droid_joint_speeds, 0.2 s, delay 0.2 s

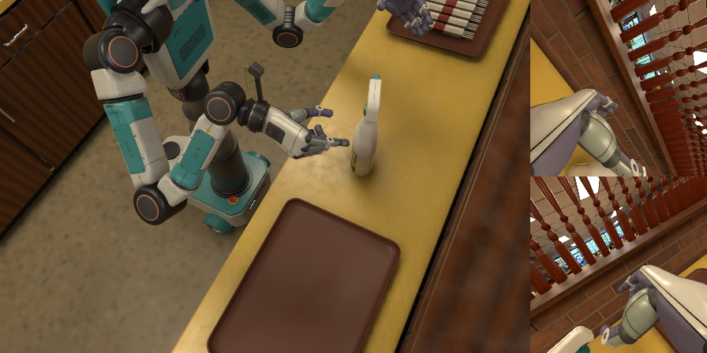R joints 33 35 -18 138 15 -78 107, 538 -138 287, 65 67 -36, 74 -67 9, 39, tips 15 7 122, 15 87 122, 7 36 87, -9 32 78, -19 33 70. L joints 25 17 17 119 64 -71 85, 554 202 293, 33 -93 14, -90 -27 35, 93, tips 15 10 122, 21 -103 119, 4 -105 123, -13 -106 119, -28 -102 98. Torso joints 404. Camera 698 -546 926, -32 35 -88, 86 49 -12

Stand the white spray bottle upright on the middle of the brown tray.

[0.00, -0.11, -0.28, -0.06, -0.04, -0.12, -0.05, 0.58, 0.000, 0.000, 0.000, 0.000, 0.000, 0.000, 0.000, 0.000, 0.000, 0.000, 0.000, 0.000, 0.000, 0.000, 0.000, 0.01, 0.00, 0.00, 0.00, 0.00, 0.00, 0.01, 0.00, 0.000, 0.000, 0.000, 0.000, 0.000, 0.000, 0.000, 0.000, 0.000, 0.000, 0.000, 0.000, 0.000, 0.000, 0.000, -0.003]
